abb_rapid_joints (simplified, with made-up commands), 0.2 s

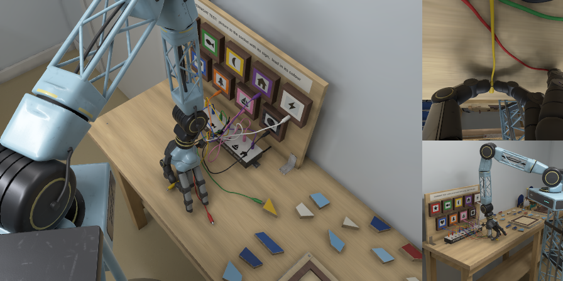R joints 32 67 -6 117 28 18 80, 379 -234 17, -25 24 -94, -80 -60 6, 4, tips 0 -16 158, 30 116 165, 0 11 160, -30 108 170. Torso joints 821. Base. Camera -302 -284 1156, 60 -6 -80, -10 -99 0
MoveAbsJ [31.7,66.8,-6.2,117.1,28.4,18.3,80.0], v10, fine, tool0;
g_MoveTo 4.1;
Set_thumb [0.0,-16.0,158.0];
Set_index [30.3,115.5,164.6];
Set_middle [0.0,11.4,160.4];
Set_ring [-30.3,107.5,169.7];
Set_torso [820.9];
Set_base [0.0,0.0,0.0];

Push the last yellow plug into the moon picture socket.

MoveAbsJ [31.8,65.0,-6.4,118.2,28.2,19.2,79.7], v100, fine, tool0;
g_MoveTo 0.5;
Set_thumb [0.0,-10.0,154.0];
Set_index [30.3,107.6,169.6];
Set_middle [0.0,1.4,154.4];
Set_ring [-30.3,99.5,174.7];
